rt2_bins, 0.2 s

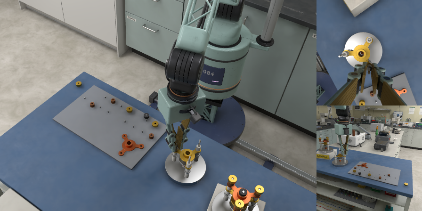R 829 12 976, 0 0 -100, 69 -72 0, 13. Base. Camera 1555 172 1939, -65 -21 -73, -34 94 4

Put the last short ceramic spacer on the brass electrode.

0 128 128 128 128 128 128 214 128 128 128
